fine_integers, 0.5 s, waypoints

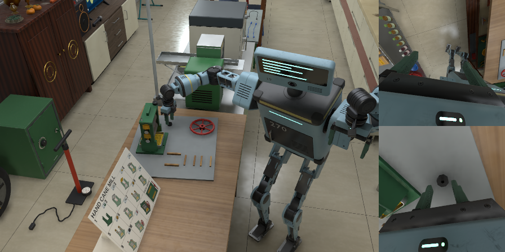R 224 -716 56, 0 1 -100, -98 -22 0, 46. L 348 333 494, 0 0 -100, 0 -100 0, 110. Base. Camera 1457 558 1390, -58 -53 -62, -65 76 -3
22446,-71550,5592,-24432,19633,24,4647,34754,33349,49361,31411,14,38,11000,0,0,0

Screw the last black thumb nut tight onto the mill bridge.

22307,-72029,2965,-24416,19653,19,3947,34662,33352,49357,31413,18,2,11000,7,1,2
